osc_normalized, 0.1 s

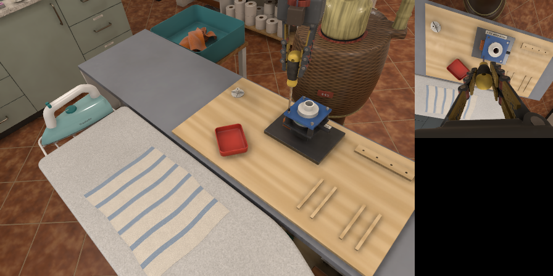R 551 -76 289, 0 1 -100, 6 100 1, 30. Camera 1192 33 747, -56 -35 -75, -41 90 -12

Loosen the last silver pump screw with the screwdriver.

[-0.003, 0.005, 0.000, 0.004, 0.001, 0.345, 0.67]
